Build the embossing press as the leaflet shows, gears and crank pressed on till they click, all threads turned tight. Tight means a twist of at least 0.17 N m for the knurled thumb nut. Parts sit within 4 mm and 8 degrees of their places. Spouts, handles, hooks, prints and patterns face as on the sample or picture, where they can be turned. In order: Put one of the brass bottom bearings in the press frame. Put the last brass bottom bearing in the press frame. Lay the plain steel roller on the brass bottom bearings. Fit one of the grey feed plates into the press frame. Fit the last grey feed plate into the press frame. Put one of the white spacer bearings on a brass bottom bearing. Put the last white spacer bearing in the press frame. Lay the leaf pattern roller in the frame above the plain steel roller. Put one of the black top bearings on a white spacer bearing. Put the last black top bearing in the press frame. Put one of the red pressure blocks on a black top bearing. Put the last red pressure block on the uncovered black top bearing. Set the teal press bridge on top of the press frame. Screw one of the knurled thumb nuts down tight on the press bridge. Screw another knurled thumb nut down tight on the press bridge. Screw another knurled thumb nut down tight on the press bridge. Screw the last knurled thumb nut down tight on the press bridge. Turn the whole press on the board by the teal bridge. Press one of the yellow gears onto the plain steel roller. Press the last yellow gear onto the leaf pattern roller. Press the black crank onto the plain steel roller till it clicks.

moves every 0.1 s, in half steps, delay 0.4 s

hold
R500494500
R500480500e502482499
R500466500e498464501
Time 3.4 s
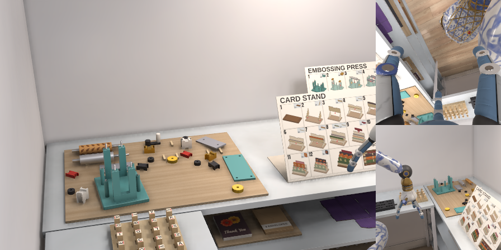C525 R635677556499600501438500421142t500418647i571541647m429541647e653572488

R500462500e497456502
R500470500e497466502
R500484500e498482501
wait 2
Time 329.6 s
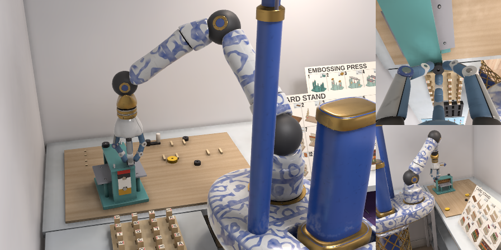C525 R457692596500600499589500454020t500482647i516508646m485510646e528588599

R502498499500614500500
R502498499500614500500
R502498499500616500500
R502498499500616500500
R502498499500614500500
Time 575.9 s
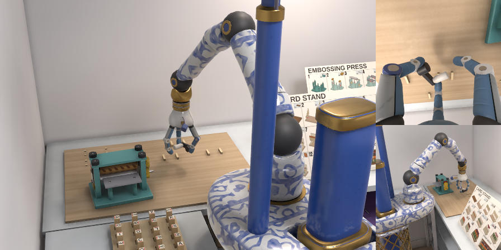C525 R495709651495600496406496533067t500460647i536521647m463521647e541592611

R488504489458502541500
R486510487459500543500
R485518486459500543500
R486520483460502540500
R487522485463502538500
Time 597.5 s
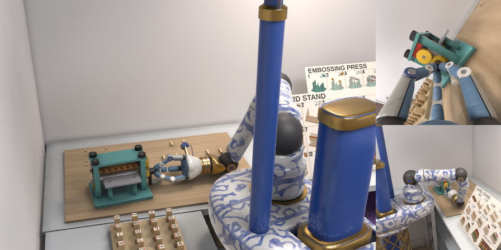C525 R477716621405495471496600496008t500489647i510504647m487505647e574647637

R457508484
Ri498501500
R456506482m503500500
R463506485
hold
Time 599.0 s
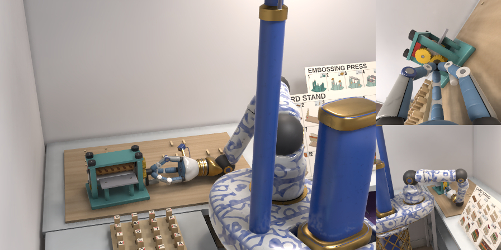C525 R474717620405494471495600496009t500486647i510501647m488502647e572649637

R483498493
R491494494
R501490497
R502490499
R504494499i498498499
hold
Ri497497498m502498499
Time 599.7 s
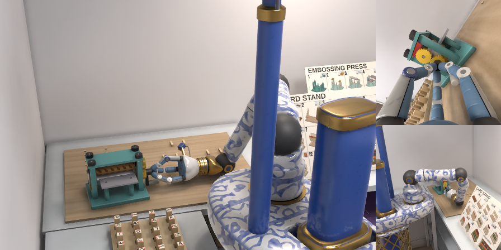C525 R474716620405496470497600496007t500488647i510504647m488504647e572647637

R501500502
hold
hold
hold
Rt500496499i504502500m496502500
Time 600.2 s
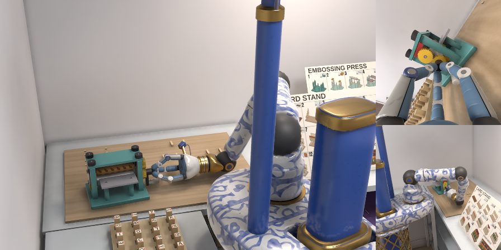C525 R475715620405497470498600496008t500489647i511505648m488505648e573645637

hold
Rt500496499
Rt500495500i503503500m497503500
Rt500494500i503503500m497503500
Rt500493500i503503499m497503499
Rt500494500i503502499m497503499
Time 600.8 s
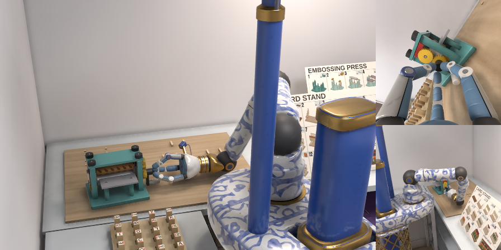C525 R475715621405496470497600496014t500486646i513506648m485506648e573645637

Ri504502499m497503499
Ri504502500
Ri504502500m498502500
hold
hold
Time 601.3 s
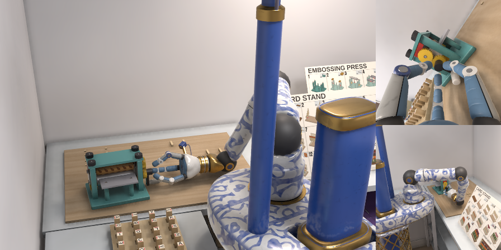C525 R475715621405496470497600496027t500477646i517510647m481510647e573646637

R487498495
R473498489503500501500
R477500492
R491500497
R497500499
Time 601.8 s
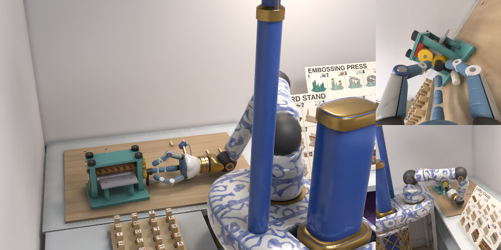C525 R475715621405496470497600496033t500476646i521512647m479512647e573646637

hold
hold
hold
Rt500506502i495497501m505497501
hold
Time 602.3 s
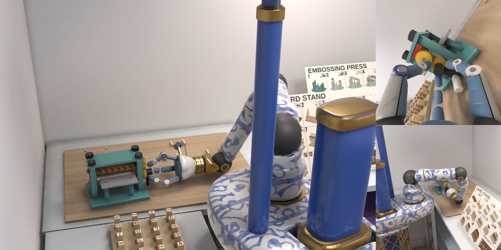C525 R471715619405497470497600498033t500476646i521512647m479512647e571646637

Rt500507501i495497501m505497501
Rt500508499i494497500m506497500
Ri493496499m507496499
Rt500507498
Rt500510497i492496498m508495498
Rt500513495i491495497m508495497
Rt500516493
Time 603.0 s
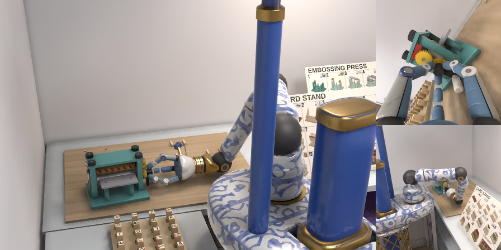C525 R471715619405497470497600498020t500483648i516509648m484509648e571646637

Rt500518491
Rt500518489m508494496
hold
hold
R503502501496500498500
R506502501493500497500
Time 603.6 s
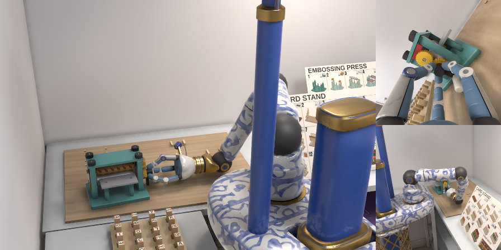C525 R471715619405496470497600498016t500487648i514509649m485509649e571646637

R508502502
R509502503
hold
R507502503
hold
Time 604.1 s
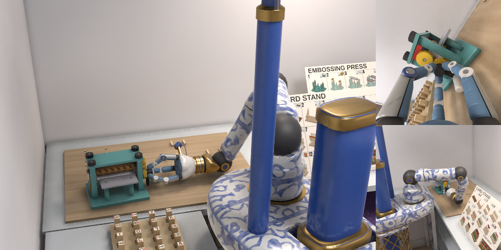C525 R471715619405497470498600495016t500487647i514509649m485510649e571646637

hold
R498502501
R493502497
hold
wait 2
Rt500494499i505503500m494503501
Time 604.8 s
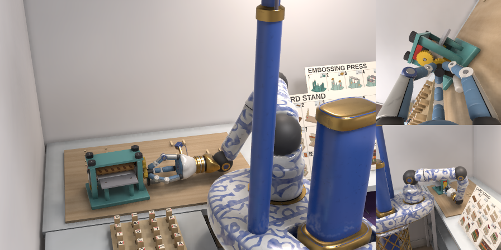C525 R472715619405497470498600495016t500487647i514509649m485510649e571646637

Rm495503500
R497502499t500494498i505503499m495503499
Rt500493498i506504500m495504499
Rt500493501i503501500m496503500
Ri502500500m499500500
Ri500499499m500499499
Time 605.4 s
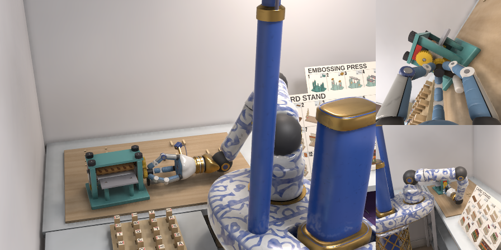C525 R471715619405497470498600495021t500484646i516510649m483511649e571646637

hold
Ri501500499m500499499
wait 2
R509500503
R523500508
R537500511
R546500514
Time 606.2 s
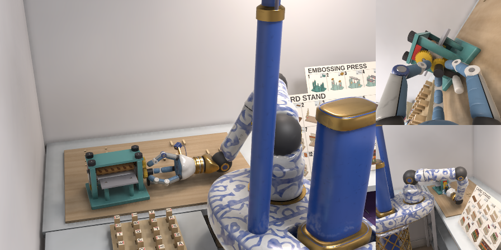C525 R471715619405497470498600495033t500475646i521512647m479512647e571646637

R550500516
R547500516
R538500513
R527500508
R515500504
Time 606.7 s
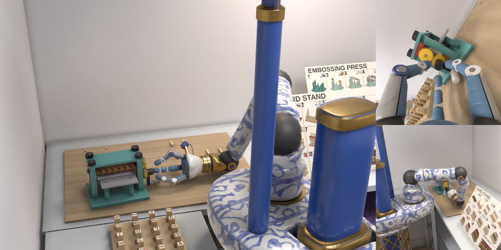C525 R479715622405497470498600495034t500475646i521512647m479512647e575644637

R504500502
R501500502
hold
hold
hold
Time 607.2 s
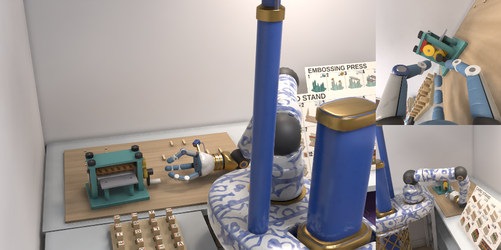C525 R488715625405497470498600495034t500475646i521512647m479512647e580643636

hold
R504482499t500495500i505503499m495503499
R509462503t500489500i509506499m490506499
R516446506t500485501i514508500m486508500
R518438505t500487500i512507500m488507500
R517442503
R512452504m496502500
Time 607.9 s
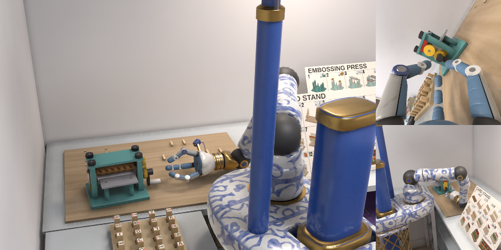C525 R488714625405497470498600495035t500474646i522512647m478513647e580641636

R508468504
R504482502
R503492501
hold
hold
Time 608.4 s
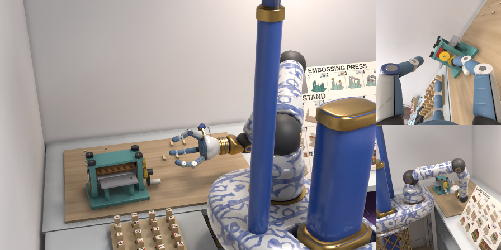C525 R492699626404497471499600495068t500458646i536521647m464521646e584627632

hold
hold
hold
hold
hold
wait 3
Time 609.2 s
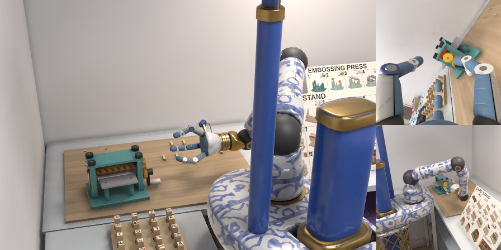C525 R493697626405497470498600495069t500457646i537521647m463521647e584625631

hold
hold
R500498500
hold
hold
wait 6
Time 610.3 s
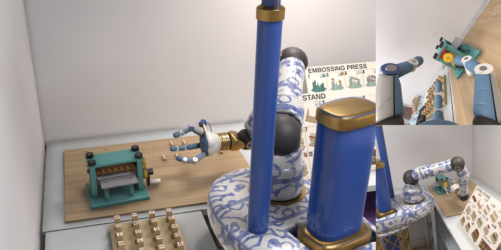C525 R493697626405497470498600495069t500457646i537521647m463521647e584625631

done
